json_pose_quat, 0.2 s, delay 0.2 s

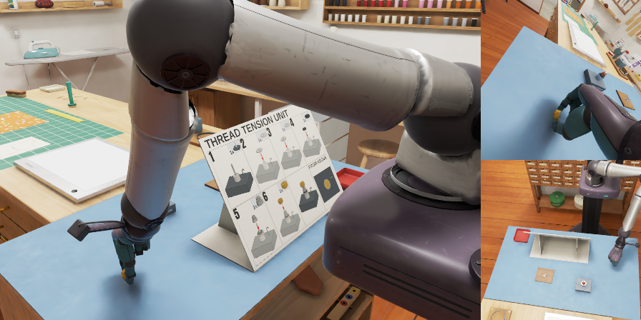R 544 200 28, 2 5 -100, 93 -36 0, 12, tips 15 27 124, 15 63 125, 6 45 63, -10 42 56, -22 41 51. Base. Camera -49 541 546, 60 -70 -39, -76 -65 -1
{"arm": {"position": [0.544, 0.200, 0.028], "rotation": [0.013, -0.824, -0.565, -0.022], "gripper": 0.012, "thumb": [0.015, 0.027, 0.124], "index": [0.015, 0.063, 0.125], "middle": [0.006, 0.045, 0.063], "ring": [-0.010, 0.042, 0.056], "little": [-0.022, 0.041, 0.051]}, "base": [0.000, 0.000, 0.000]}

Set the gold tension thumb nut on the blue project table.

{"arm": {"position": [0.546, 0.202, 0.028], "rotation": [-0.090, -0.812, -0.562, 0.128], "gripper": 0.000, "thumb": [0.016, 0.040, 0.121], "index": [0.017, 0.050, 0.121], "ring": [-0.010, 0.042, 0.057], "little": [-0.021, 0.041, 0.051]}}
